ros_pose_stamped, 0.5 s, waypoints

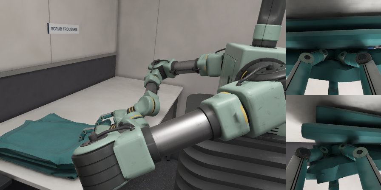R 551 -78 867, 82 14 -56, 13 90 41, 5, tips 0 -9 143, 6 -1 140, -14 10 146. L 555 52 867, 82 -15 -56, -12 90 -42, 5, tips 0 9 143, 5 0 141, -15 -9 146. Base. Camera 224 670 1299, 19 -93 -31, -97 -23 8
right_pose: {position: {x: 0.5510, y: -0.0783, z: 0.8670}, orientation: {x: 0.156, y: 0.868, z: 0.158, w: 0.444}}
right_gripper: {position: 0.0053}
right_thumb: {thumb_x: 0.0000, thumb_y: -0.0090, thumb_z: 0.1427}
right_index: {index_x: 0.0063, index_y: -0.0007, index_z: 0.1405}
right_middle: {middle_x: -0.0135, middle_y: 0.0096, middle_z: 0.1458}
left_pose: {position: {x: 0.5552, y: 0.0525, z: 0.8673}, orientation: {x: -0.150, y: 0.870, z: -0.163, w: 0.441}}
left_gripper: {position: 0.0050}
left_thumb: {thumb_x: 0.0000, thumb_y: 0.0086, thumb_z: 0.1429}
left_index: {index_x: 0.0054, index_y: -0.0001, index_z: 0.1407}
left_middle: {middle_x: -0.0151, middle_y: -0.0089, middle_z: 0.1460}
base: {forward: 0.0000, left: 0.0000, turn_left: 0.000}

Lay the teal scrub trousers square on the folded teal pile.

right_pose: {position: {x: 0.5522, y: -0.0788, z: 0.8749}, orientation: {x: 0.156, y: 0.868, z: 0.159, w: 0.443}}
right_gripper: {position: 0.0417}
right_thumb: {thumb_x: 0.0000, thumb_y: -0.0301, thumb_z: 0.1471}
right_index: {index_x: 0.0281, index_y: 0.0184, index_z: 0.1474}
right_middle: {middle_x: -0.0241, middle_y: 0.0136, middle_z: 0.1464}
left_pose: {position: {x: 0.5571, y: 0.0525, z: 0.8749}, orientation: {x: -0.149, y: 0.870, z: -0.163, w: 0.441}}
left_gripper: {position: 0.0433}
left_thumb: {thumb_x: 0.0000, thumb_y: 0.0315, thumb_z: 0.1471}
left_index: {index_x: 0.0292, index_y: -0.0187, index_z: 0.1476}
left_middle: {middle_x: -0.0247, middle_y: -0.0142, middle_z: 0.1463}
base: {forward: 0.0000, left: -0.0001, turn_left: 0.000}
